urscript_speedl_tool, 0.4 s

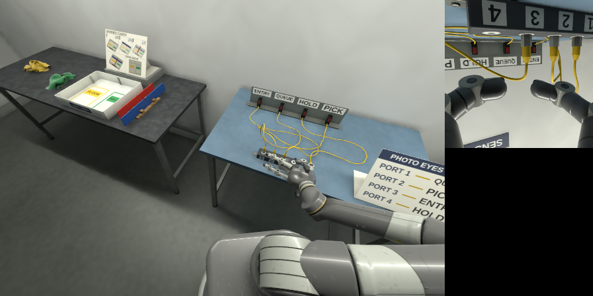R 337 732 526, -1 31 95, -100 -7 1, 26, tips 0 -26 158, 30 124 157, 0 24 160, -30 122 159. Base. Camera 833, 0 77 64, 100 0 0

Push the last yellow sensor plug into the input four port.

speedl(in_tool([-0.041, -0.056, -0.047, 0.05, 0.69, 0.23]), a=5)
rq_move(211)
set_thumb([0.000, 0.000, 0.000])
set_index([0.000, 0.000, 0.000])
set_middle([0.000, 0.000, 0.000])
set_ring([0.000, 0.000, 0.000])
set_base([0.000, 0.000, 0.000])
